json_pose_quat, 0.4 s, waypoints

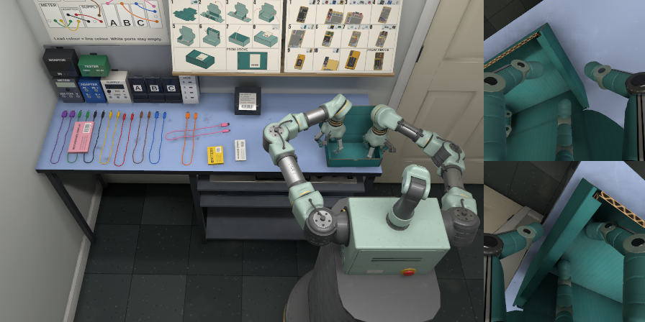R 539 -89 818, 0 -4 -100, -2 100 -4, 52, tips 0 -34 147, 30 17 146, -29 17 146. L 530 104 885, 1 0 -100, -2 100 0, 52, tips 0 34 147, 30 -17 146, -30 -17 147. Base. Camera -622 443 2421, 57 1 -82, 1 -100 -1
{"right": {"position": [0.539, -0.089, 0.818], "rotation": [0.000, -0.011, 1.000, -0.022], "gripper": 0.052, "thumb": [0.000, -0.034, 0.147], "index": [0.030, 0.017, 0.146], "middle": [-0.029, 0.017, 0.146]}, "left": {"position": [0.530, 0.104, 0.885], "rotation": [0.005, -0.011, 1.000, 0.000], "gripper": 0.052, "thumb": [0.000, 0.034, 0.147], "index": [0.030, -0.017, 0.146], "middle": [-0.030, -0.017, 0.147]}, "base": [0.000, 0.000, 0.000]}

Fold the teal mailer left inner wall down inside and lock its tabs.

{"right": {"position": [0.539, -0.089, 0.800], "rotation": [0.000, -0.010, 0.999, -0.035], "gripper": 0.060, "index": [0.028, 0.024, 0.149], "middle": [-0.034, 0.027, 0.148]}, "left": {"position": [0.532, 0.118, 0.869], "rotation": [0.002, -0.010, 1.000, 0.000], "index": [0.029, -0.017, 0.147]}, "base": [0.000, 0.000, 0.001]}
